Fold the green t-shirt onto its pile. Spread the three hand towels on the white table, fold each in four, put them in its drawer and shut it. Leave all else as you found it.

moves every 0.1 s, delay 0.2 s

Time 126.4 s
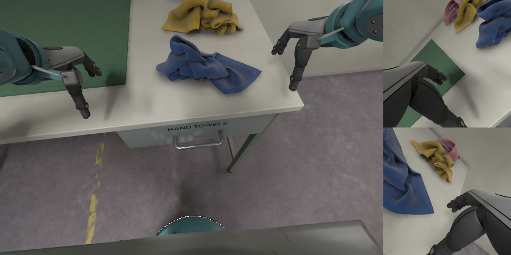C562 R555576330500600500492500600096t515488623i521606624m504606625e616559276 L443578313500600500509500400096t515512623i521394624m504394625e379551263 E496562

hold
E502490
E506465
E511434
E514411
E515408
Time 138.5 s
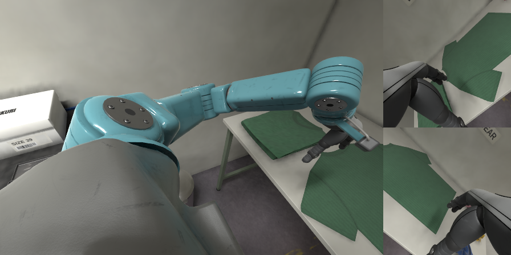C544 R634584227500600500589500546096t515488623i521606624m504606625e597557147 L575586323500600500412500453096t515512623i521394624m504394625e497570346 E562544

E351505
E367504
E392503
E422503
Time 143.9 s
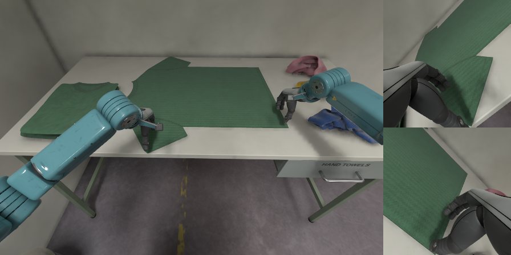C546 R587614378500600499502501600056t515510625i521581625m504582625e603563283 L463614350500600499499499400076t515509624i521419625m504418625e411586278 E500546

R500500500t500509499i500493499m500496499 Lt500497499
Rt500501500i500499500m500499500 Lt500495498
Ri500502500 Lt500492499m500501500
Lt500490500
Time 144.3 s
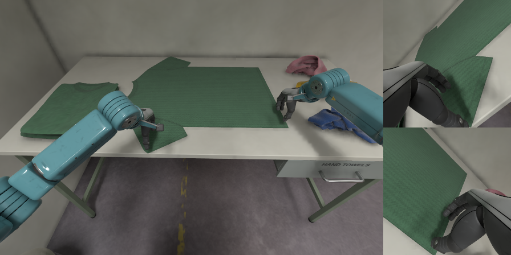C546 R587614379500600500502500600049t515515624i521578625m504579625e603564284 L463614350500600500499500400066t515502625i521421625m504420625e411586278 E500546

Lt500496500i500501500m500501500
Lt500486500i500509499m500505499
Lt500498500i500499500m499500500
Lt500496500i500497500m500499500
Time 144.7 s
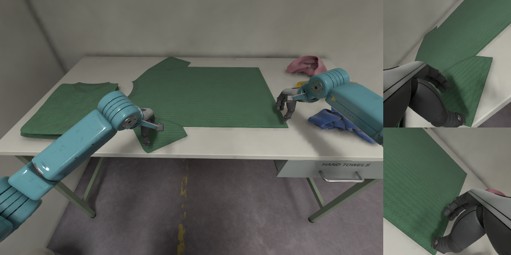C546 R587614379500600500502500600049t515515625i521579625m504579625e603564284 L463614350500600500499500400056t515492625i521421625m504421625e411586278 E500546

R500502500 L500502500
R501504500 L500504500
R501507501 L500507500
R501509501 L500509501
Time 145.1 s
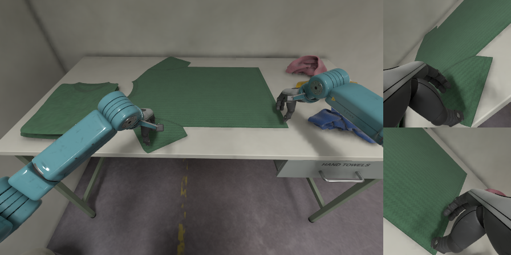C546 R587614379500600500502500600050t515515625i521579625m504579625e603564284 L463614350500600500499500400051t515486625i521421625m504421625e411586278 E500546

R500511500 L500511501
R501511500 L500510501
R501509500 L500508500
R500507500 L500507500
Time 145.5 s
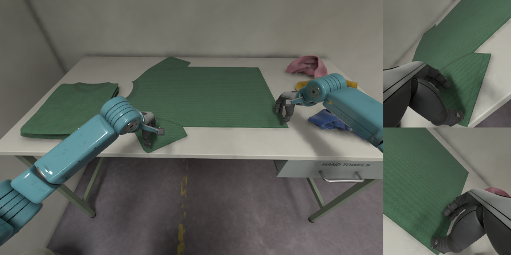C546 R588619379500600500502500600050t515515625i521579625m504579625e602565284 L463619350500600500499500400050t515486625i521421625m504421625e411588277 E500546

R500504500 L500505500
hold
hold
R500501500 L500501500
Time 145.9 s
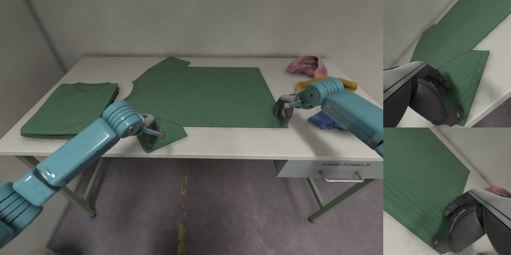C546 R588621379500600500502500600050t515515625i521579625m504579625e601566284 L463621350500600500499500400050t515486625i521421625m504421625e411589276 E500546

R500503500 L500503500
R500505500 L500504500
L500503500
hold
R500500500
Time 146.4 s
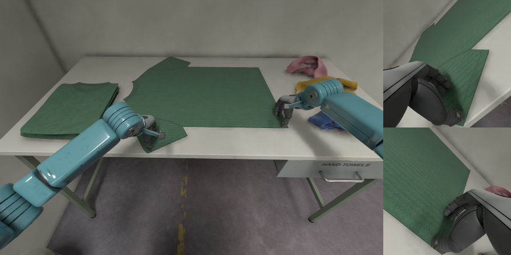C546 R588622379500600500502500600050t515515625i521579625m504579625e601566284 L463622350500600500499500400050t515486625i521421625m504421625e411589276 E500546

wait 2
R500502500 L500501500
R500503500 L500502500
L500502500
hold
